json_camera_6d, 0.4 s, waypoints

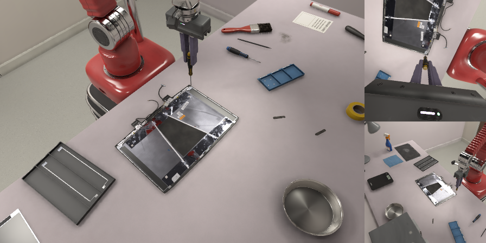R 27 -210 853, 7 55 83, -82 -44 37, 17. Camera 720, -6 -58 -82
{"arm": {"position": [0.027, -0.210, 0.853], "rotation": [-0.574, 0.704, -0.419, -0.816, -0.445, 0.370], "gripper": 0.017}}

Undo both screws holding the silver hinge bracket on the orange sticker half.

{"arm": {"position": [0.027, -0.209, 0.853], "rotation": [-0.973, 0.226, -0.049, -0.213, -0.793, 0.571], "gripper": 0.008}}
